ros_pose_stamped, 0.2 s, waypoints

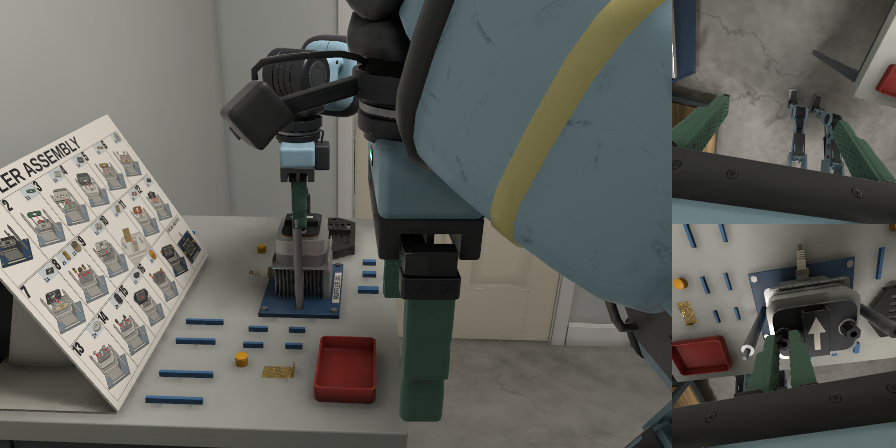R 513 -218 146, 0 1 -100, 4 -100 0, 12. L 411 287 282, 0 0 -100, 0 -100 0, 110. Base. Camera 452 575 471, 1 -92 -39, -100 -1 0
right_pose: {position: {x: 0.5130, y: -0.2182, z: 0.1460}, orientation: {x: -1.000, y: -0.020, z: -0.002, w: 0.002}}
right_gripper: {position: 0.0120}
left_pose: {position: {x: 0.4113, y: 0.2867, z: 0.2815}, orientation: {x: 1.000, y: 0.000, z: 0.000, w: 0.000}}
left_gripper: {position: 0.1100}
base: {forward: 0.0000, left: 0.0000, turn_left: 0.000}

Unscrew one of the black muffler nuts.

right_pose: {position: {x: 0.5131, y: -0.2182, z: 0.1458}, orientation: {x: -0.963, y: -0.270, z: -0.004, w: -0.001}}
right_gripper: {position: 0.0000}
left_pose: {position: {x: 0.4112, y: 0.2867, z: 0.2816}, orientation: {x: 1.000, y: 0.000, z: 0.000, w: 0.000}}
base: {forward: -0.0001, left: 0.0001, turn_left: -0.001}
